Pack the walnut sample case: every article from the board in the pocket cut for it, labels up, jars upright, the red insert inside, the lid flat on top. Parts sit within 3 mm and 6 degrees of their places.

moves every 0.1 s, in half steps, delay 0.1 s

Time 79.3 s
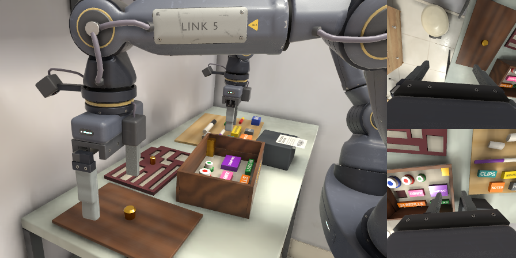C521 R535575463499600501524500597048e607489486 L474564347500600500527500596110e553499343

R540498583502462499500
R540500583502462499500
R540500583500462500500
R540498583500462500500
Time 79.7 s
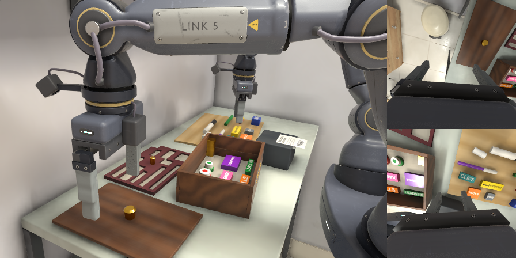C521 R543576481499600500496500600048e618488489 L475564347500600500527500596110e553499343

R540498583502462499500
R539500582502464499500
R539500582500462500500
R540498583500462500500
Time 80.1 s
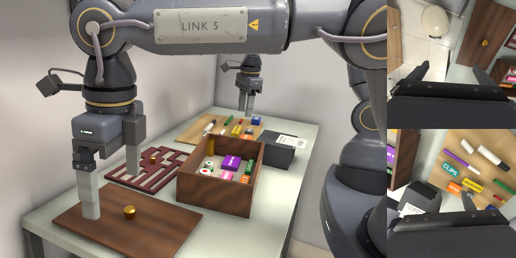C521 R552576499499600500468500595048e625487491 L475564347500600500527500596110e553499343

R540498583502462499500
R539500582502462499500
R539502582500462500500
R540506583500462500500
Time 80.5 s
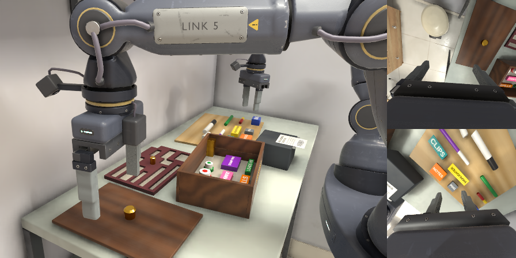C521 R560576517500600500443500582048e629488492 L475564347500600500527500596110e553499343

R540510583502462499500
R538516580502462499500e502516527
R536524577500462500500
R536532574500462500500
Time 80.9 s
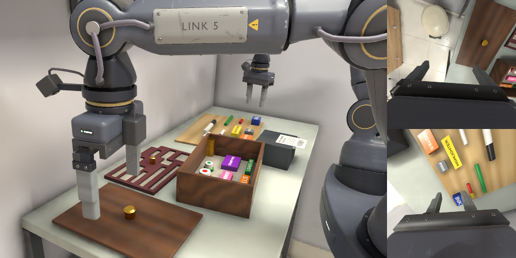C521 R568579536500600500422500562048e629491498 L475564347500600500527500596110e553499343

R529540558501462502500
R522546543501462502500
R512540523500472500500
R505530509502484499500
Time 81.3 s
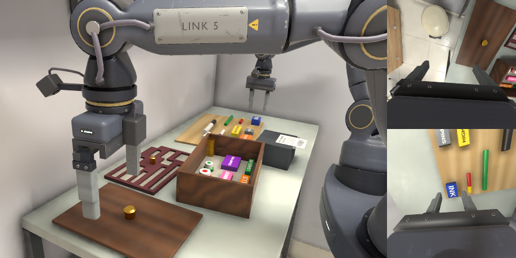C521 R574588547500600499408500538048e628495504 L475564347500600500527500596110e553499343

R503514501
hold
R502498499
hold
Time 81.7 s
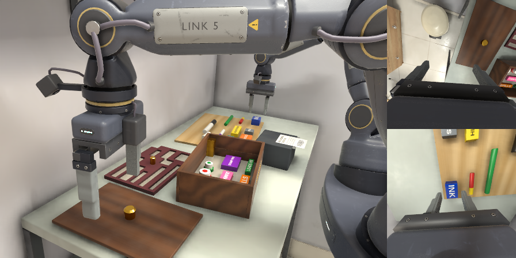C521 R574591548500600500406500534048e628495504 L475564347500600500527500596110e553499343

hold
hold
hold
R501500497
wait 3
R502516499
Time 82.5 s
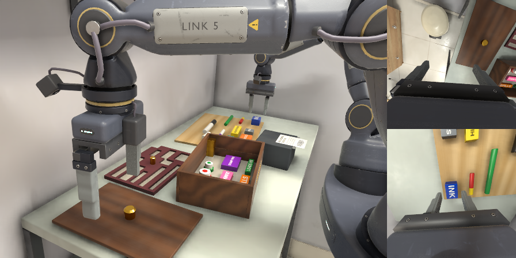C521 R574591548500600500406500534048e628495504 L475564347500600500527500596110e553499343

R500532500
R502536499
R502526499501500502482
R502516499
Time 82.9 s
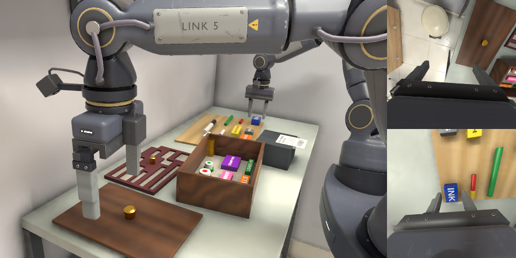C521 R574597548500600500406500534048e626497507 L475564347500600500527500596110e553499343

R503506501500500500500
hold
R502498499
hold
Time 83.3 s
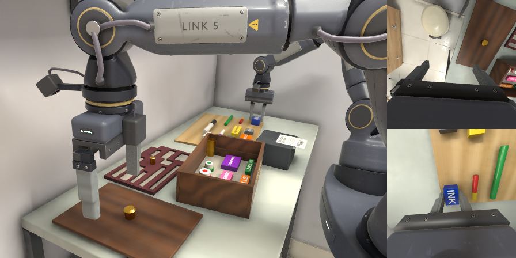C521 R574599548500600500406500534033e626498507 L475564347500600500527500596110e553499343

hold
hold
R502474499
R501444497
R498418489
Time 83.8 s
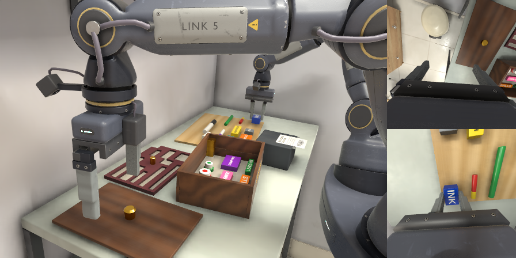C521 R574593548500600500406500534033e627496505 L475563347500600500527500596110e553499343

R492406476
R482418448500498500500
R474436420
R468454402
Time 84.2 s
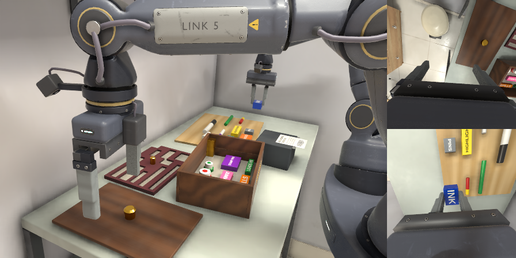C521 R570576537500600501406499534033e631490496 L475564347500600500527500596110e553499343

R466470399
R464482396
R465490394
R464494393
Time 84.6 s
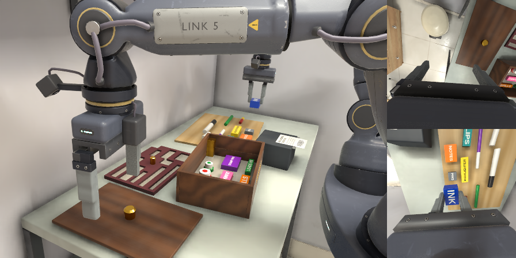C521 R562572515500600501406500534033e632487491 L475564347500600500527500596110e553499343

R463498391498498501500
R464500393
R463498391
R463498394
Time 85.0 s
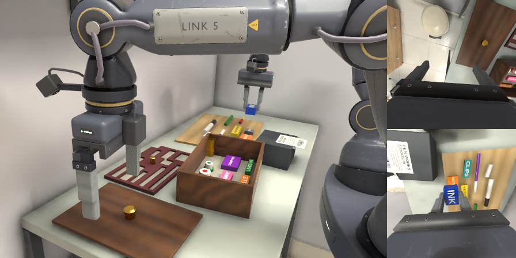C521 R553572491500600500406499533033e628487490 L475564347500600500527500596110e553499343

R465500394
R464500393
R464498396e437514504
R463498394500498500500
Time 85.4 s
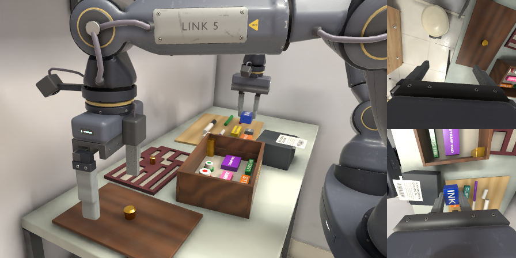C521 R545572468500600500406500533033e616489490 L475564347500600500527500596110e553499343

R463498394
R464498393
R464498393498500501500
R465500394
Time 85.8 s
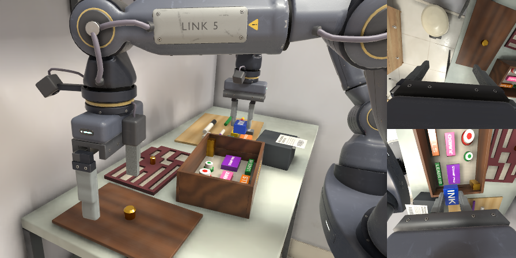C521 R537571444500600501405500532033e600492485 L474564347500600500527500596110e553499343

R464500396
R464500396
R465500394498498501500
R465506394
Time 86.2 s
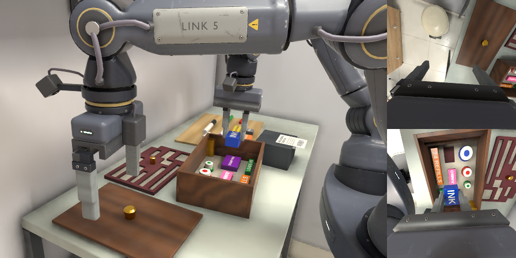C521 R529572421500600500405500531033e585497473 L474564347500600500527500596110e553499343

R466516403
R477540429
R488562458
R494576483e468534489
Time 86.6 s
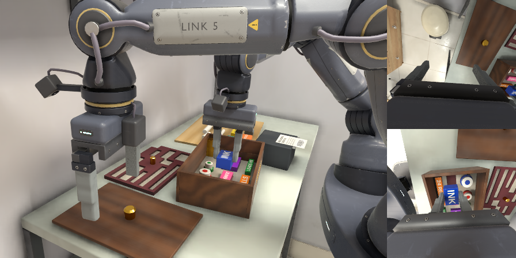C521 R523580405500600500405500531033e574503461 L474564346500600500527500596110e553499343

R500582496
R502562503
R502540503500500500500
R503518501
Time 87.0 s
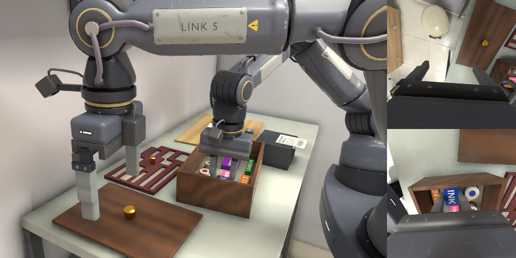C521 R523594404500600500405500531033e570508460 L474564347500600500527500596110e553499343

hold
R501498502
hold
hold
hold
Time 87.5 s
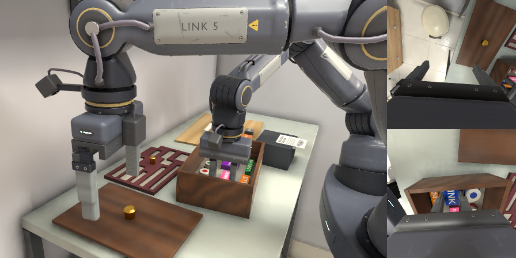C521 R522595404500600500405500531033e570508460 L474564347500600500527500596110e553499343

R504498502
hold
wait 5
R502500503
R502502503
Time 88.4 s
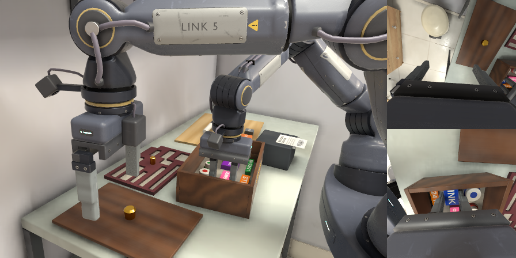C521 R523595404500600500405500531033e570508461 L474564347500600500527500596110e553499343

R502504503
R503508501502500499500
R503514501
R503518501
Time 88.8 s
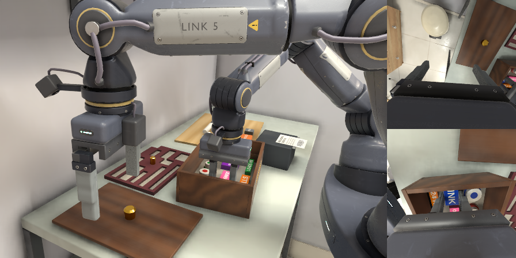C521 R523596404500600501405500531034e569509460 L474564347500600500527500596110e553499343

R504516502
hold
hold
hold
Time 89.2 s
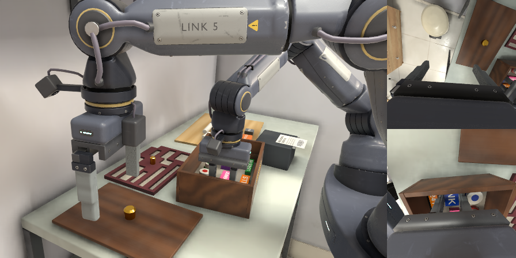C521 R522598404500600500405500531033e569509460 L474564346500600500527500596110e553499343

R503496505500502500500
R503488505
R503484501
R501484497500502500500
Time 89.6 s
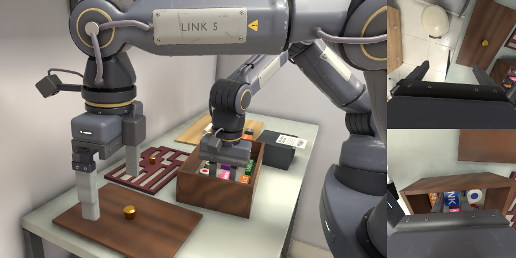C521 R523596404500600500405500532033e569509460 L474564347500600500527500596110e553499343

hold
hold
hold
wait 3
R504498502487500506500
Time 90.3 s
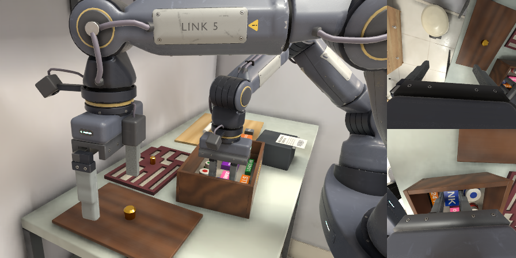C521 R522595404500600501406500533033e570508460 L474564347500600500527500596110e553499343

R505500504473498510500
R503498505467498511500
R500498500470498512500
R502500499481500507500
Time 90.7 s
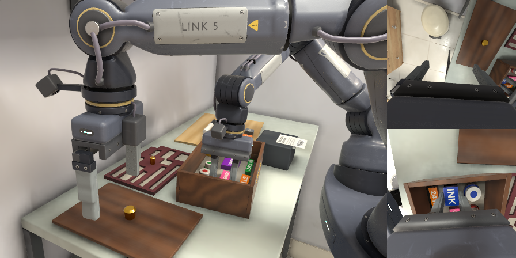C521 R522595404492598480405499532033e573507472 L474564347500600500527500596110e553499343

hold
hold
hold
hold
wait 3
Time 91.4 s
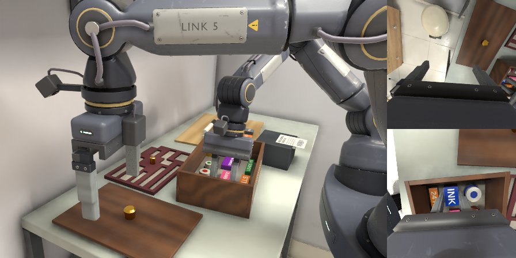C521 R523596404492597477405500532033e574507473 L474564347500600500527500596110e553499343

R503500501500498500500
R503504501
R503508501
R503512501
R503514501
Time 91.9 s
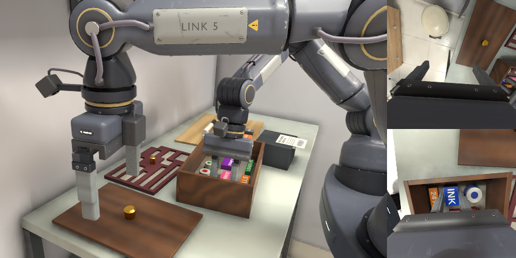C521 R523597404492597477405500531033e573508473 L474564347500600500527500596110e553499343

R503514501
R502510503502500499500
R503506505
hold
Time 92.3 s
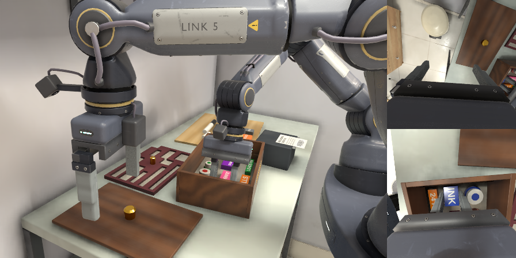C521 R522598404492597477405500531033e572508472 L474564347500600500527500596110e553499343

hold
R503496505
R503488505
R503484501
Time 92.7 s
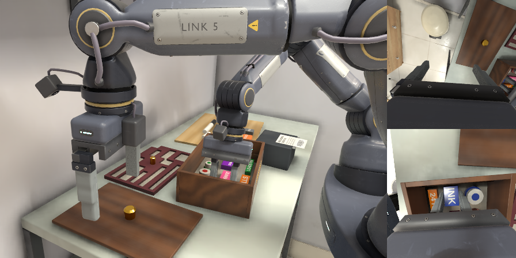C521 R523598404492597477405500531033e573508473 L474564347500600500527500596110e553499343

R502484499498500501500
hold
hold
hold
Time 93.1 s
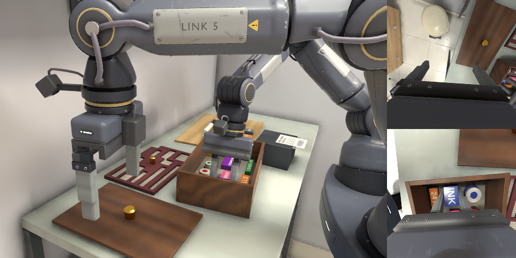C521 R523595404492597477405500531033e573507473 L474564347500600500527500596110e553499343

hold
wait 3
R501498502489500505500
R502500503479500508500
R502500503475500509500
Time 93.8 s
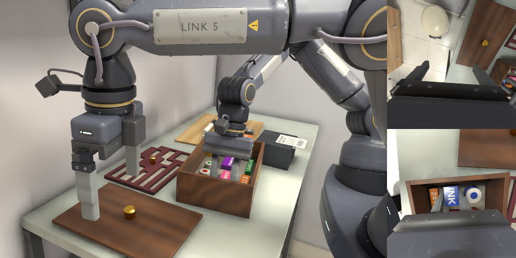C521 R523596404489595469405499531033e575508477 L474564347500600500527500596110e553499343

R503498501476500508500
R502498499484500505500
hold
hold
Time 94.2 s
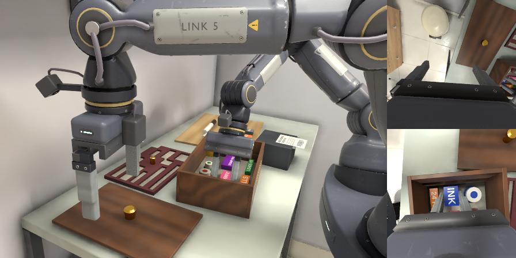C521 R523596404486590459405499531033e576509483 L474564347500600500527500596110e553499343

hold
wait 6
R503502501
R503504501
R501508502
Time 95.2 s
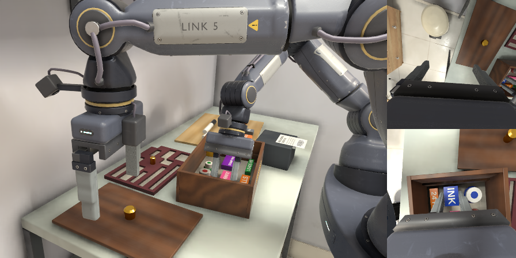C521 R523596404486590459405499531033e576509483 L474564347500600500527500596110e553499343

R501508502
R501510502
hold
hold
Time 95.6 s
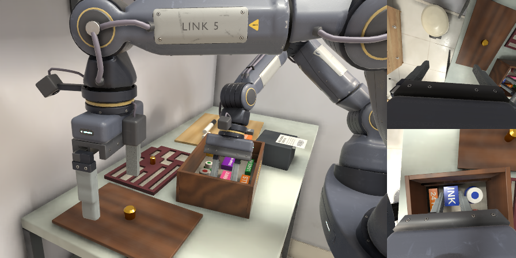C521 R523597404486590458405499531034e575510483 L475564347500600500527500596110e553499343

hold
hold
R502496503490500504500
R502488503481500507500
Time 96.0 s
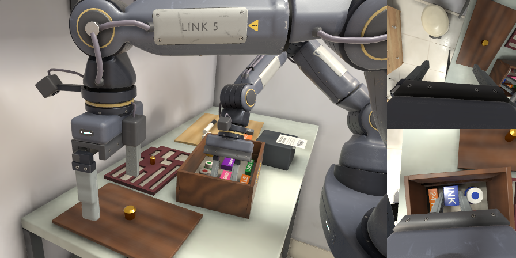C521 R523597404485589456405499531033e575510484 L474564346500600500527500596110e553499343

R502486503484500505500
hold
hold
hold
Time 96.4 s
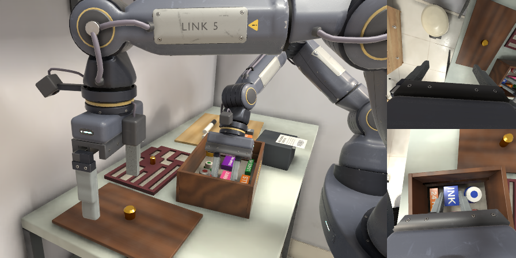C521 R523596404483585450405500531033e577512488 L474564347500600500527500596110e553499343

hold
hold
R502500499
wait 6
R502500499
R501500497498502501500
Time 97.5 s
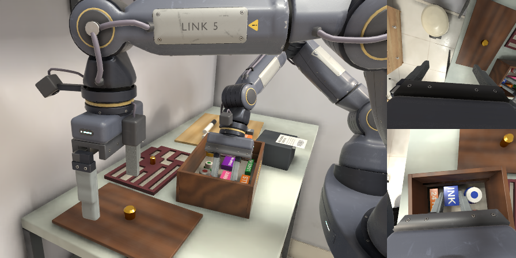C521 R523596404483585450405500531033e576512488 L474564347500600500527500596110e553499343

hold
R503500501499500503500
R503504501
R501506502
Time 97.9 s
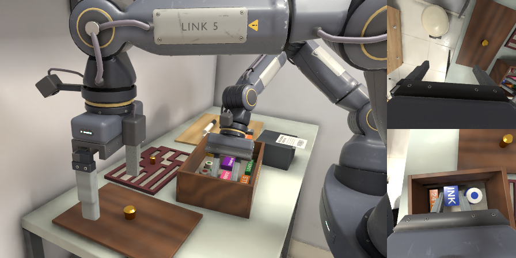C521 R523597404482585450405499532033e576512488 L474564347500600500527500596110e553499343

R503506501
R503506501
R502504499
hold
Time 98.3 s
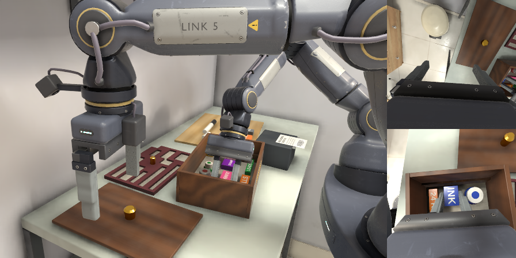C521 R523598404482585450405499532033e576512488 L474564347500600500527500596110e553499343

hold
hold
R503498501500500500510
R503498501500500500503
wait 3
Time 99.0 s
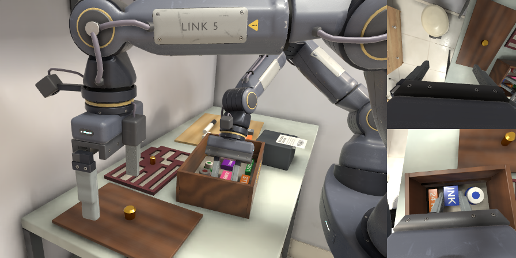C521 R523598403482585450405499532037e576512488 L474564347500600500527500596110e553499343

hold
hold
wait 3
R501476502500500500504e505500509
R501448502
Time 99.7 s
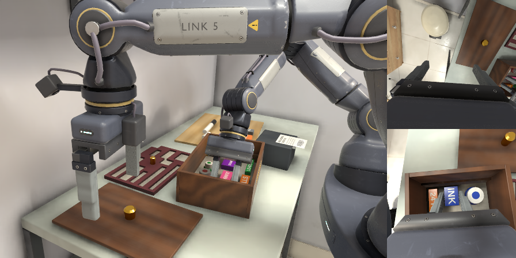C521 R522596403482585450405499532036e576512488 L474564347500600500527500596110e553499343

R501422502
R499410503502502499500
R484426517505510492500
R468456532508518486500
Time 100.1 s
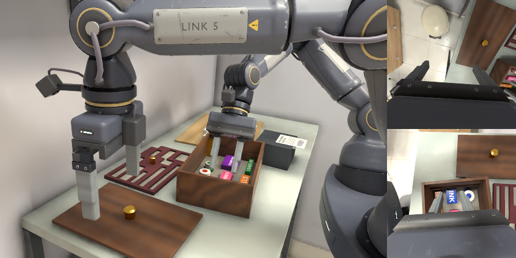C521 R521580405482586452406500535040e582506488 L475564347500600500527500596110e553499343

R454480543510524482500
R447494547513528480500
R448502549513528480500
R448502549513528483500
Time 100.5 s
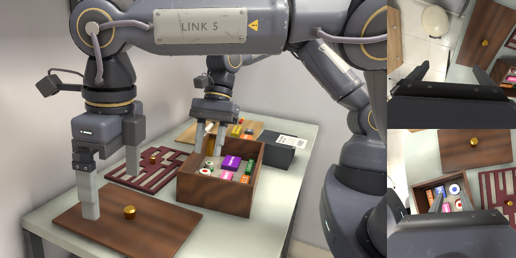C521 R510577415487592463416510553040e578507484 L474564347500600500527500596110e553499343

R447502551514530484500
R447502551517530485500
R448502549515530486500
R446500550515530486500
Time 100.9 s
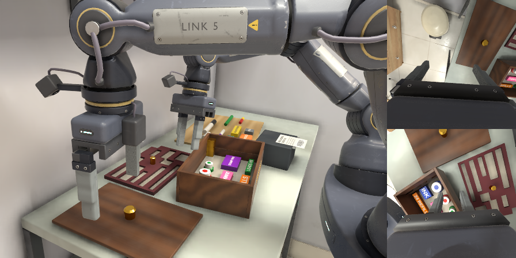C521 R498578426492597475431512571040e572511477 L474564347500600500527500596110e553499343

R447500551516530488500
R448500549517530489500
R446500550518532491500
R448500549516532492500
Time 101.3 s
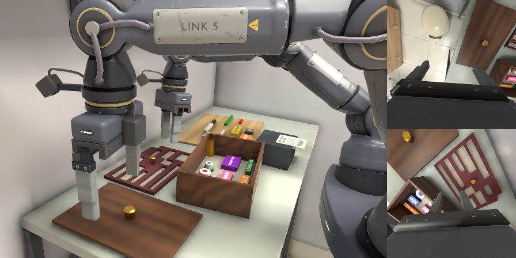C521 R486578437497599489451508587040e563519466 L474564347500600500527500596110e553499343

R462504538513524494500
R473508528510518496500
R477508524509514499500
R479510523509514499500
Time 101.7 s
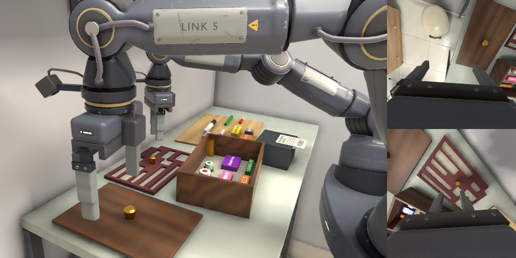C521 R478580443499600497465502594040e556531457 L474564347500600500527500596110e553499343

R488532515506510499500
R497560507
R503560505
R504544502
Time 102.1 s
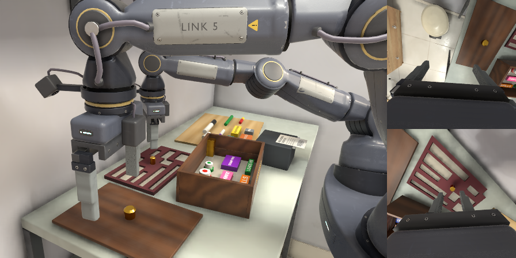C521 R476590445500600500469500595040e554536456 L474564347500600500527500596110e553499343

R503522501
hold
hold
hold
hold
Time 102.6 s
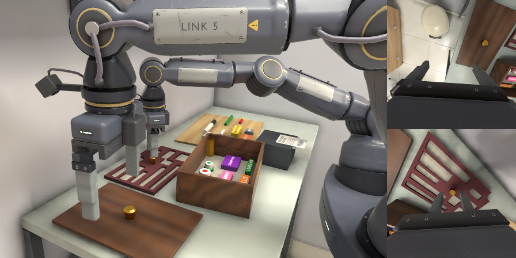C521 R476593445500600500469500595040e554536457 L474564347500600500527500596110e553499343

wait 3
R504498502
hold
hold
R505516504
R506534506
R504536507
